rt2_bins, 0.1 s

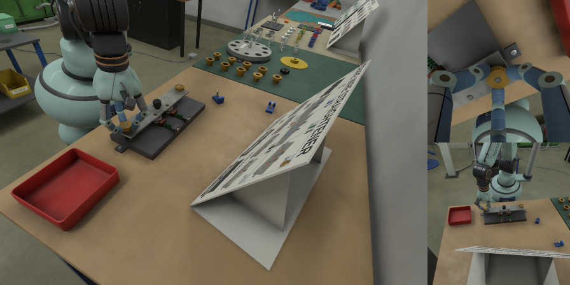R 304 -202 65, 0 0 -100, -87 -49 0, 24, tips 0 -20 147, 16 10 146, -19 10 147. Base. Camera 650 -495 423, -26 68 -68, 88 45 12

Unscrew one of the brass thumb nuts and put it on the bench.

0 128 128 129 129 129 171 239 128 128 128 128 128 128 128 128 128 128 128 128
